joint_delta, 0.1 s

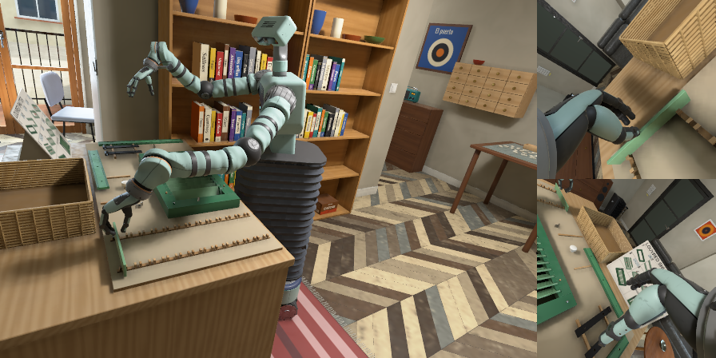R joints 77 17 -16 71 84 -113 32, 613 -24 301, 0 0 -100, 70 72 0, 81, tips 13 -10 103, 18 89 104, 3 90 105. L joints 32 62 4 47 75 -66 11, 510 686 88, 0 0 -100, -91 -41 0, 12, tips 13 -27 105, 20 -52 105, 6 -52 105. Torso joints 255. Base. Camera 261 1429 600, -15 -90 -40, -99 11 13

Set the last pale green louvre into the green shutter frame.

R500500500500500500500500t500500500i500500500m500500500 L501492499486496515485506t500504500i500497500m500497500 B500500500
